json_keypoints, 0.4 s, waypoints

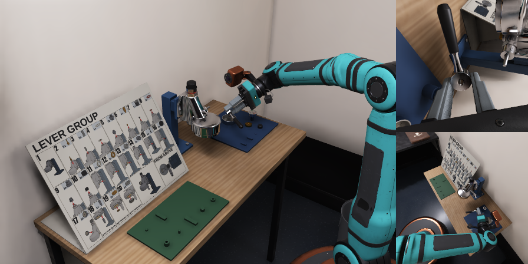R 659 97 129, 16 85 -49, -12 51 85, 27. Base. Camera -399 919 906, 70 -45 -55, -55 -84 -1
{"arm": {"points": [640.3, -5.7, 188.7, 662.0, 84.8, 109.3, 656.1, 109.0, 149.3]}, "base": [0.0, 0.0, 0.000]}

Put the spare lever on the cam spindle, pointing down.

{"arm": {"points": [683.7, 7.6, 177.9, 682.0, 124.8, 150.3, 665.2, 125.5, 162.2]}, "base": [-0.2, 0.0, -0.001]}
